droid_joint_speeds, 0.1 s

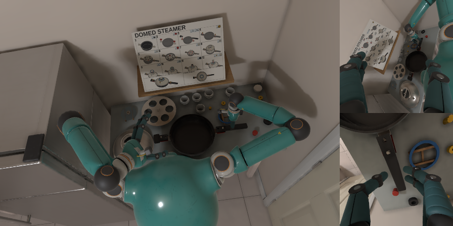R joints 115 104 -106 128 -80 74 -125, 351 -361 963, 1 0 -100, 98 -22 1, 34, tips 0 -27 145, 12 22 146, -12 26 146. L joints 160 49 -24 117 -68 110 -48, 102 10 1434, 70 -55 -45, -67 -29 -68, 126, tips 0 75 145, 12 -74 147, -12 -74 147. Torso joints 461. Base. Camera -279 -93 2178, 53 5 -85, -11 -99 -12

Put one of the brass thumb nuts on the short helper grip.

[0.01, 0.00, 0.01, 0.00, 0.00, 0.02, 0.05, 0.69, 0.000, 0.000, 0.000, 0.000, 0.009, 0.000, 0.000, 0.000, 0.000, 0.01, 0.00, 0.00, 0.00, 0.01, 0.00, 0.01, 0.00, 0.000, 0.000, 0.000, 0.000, 0.000, 0.000, 0.000, 0.000, 0.000, 0.000, 0.000, 0.000, 0.00]
